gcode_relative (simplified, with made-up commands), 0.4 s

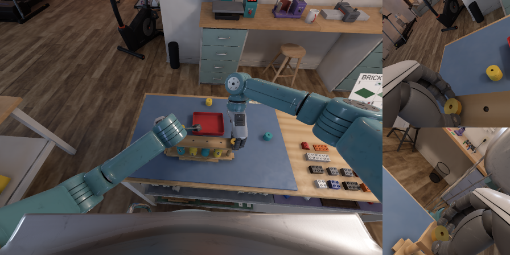R 395 -167 161, 0 1 -100, -100 -2 0, 21, tips 14 28 124, 24 65 125, 6 63 125. L 415 96 162, 0 0 -100, -86 -52 0, 21, tips 13 -28 124, 24 -65 125, 6 -63 124. Base. Head 0 56. Camera 101 1 693, 56 0 -83, 0 -100 0

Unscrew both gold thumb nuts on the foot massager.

T1 G91 G1 X-0.5 Y-0.3 Z0.2 A0.0 B-0.2 C0.4 S32.0
T1 M100 (thumb) -0.3 -8.4 0.4
T1 M100 (index) 0.1 7.7 -0.1
T1 M100 (middle) 0.2 9.2 0.2
T2 G91 G1 X0.2 Y0.6 Z0.0 A0.2 B0.0 C0.4 S31.6
T2 M100 (thumb) 0.6 6.7 -0.1
T2 M100 (index) 1.2 -8.3 0.3
T2 M100 (middle) -0.2 -9.8 1.2
